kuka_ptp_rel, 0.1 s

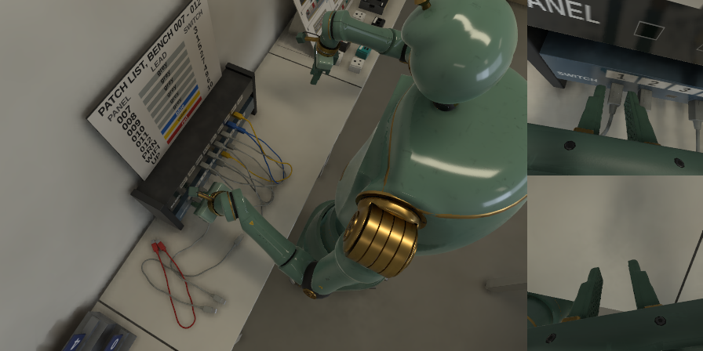R joints 17 46 -12 129 105 -137 66, 376 -298 156, 16 8 -98, 42 -91 0, 33. L joints 8 12 -8 112 27 -81 35, 512 249 83, 70 0 -71, 0 -100 -1, 25. Torso joints 374. Base. Camera 165 437 998, 21 -35 -91, -88 -47 -2

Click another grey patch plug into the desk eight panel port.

R: PTP_REL {A1 0.03, A2 -0.04, A3 -0.01, A4 -0.08, A5 -0.01, A6 -0.01, A7 -0.05}
L: PTP_REL {A1 -2.10, A2 -0.41, A3 0.53, A4 3.68, A5 0.07, A6 -2.33, A7 1.00}
L: GRIP(27.8)
